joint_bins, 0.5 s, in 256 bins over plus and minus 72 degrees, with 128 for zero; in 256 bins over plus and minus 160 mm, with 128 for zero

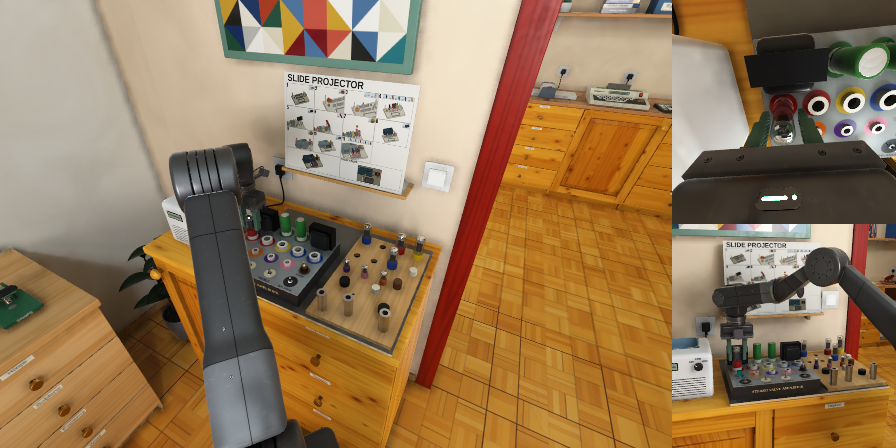R joints 2 64 36 0 80 47, 768 -95 109, 0 0 -100, -76 -65 0, 40. Torso joints 480. Base. Camera -85 -34 689, 75 -31 -58, -38 -92 0

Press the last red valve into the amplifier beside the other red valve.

131 120 123 127 141 125 92 128 128 128 128
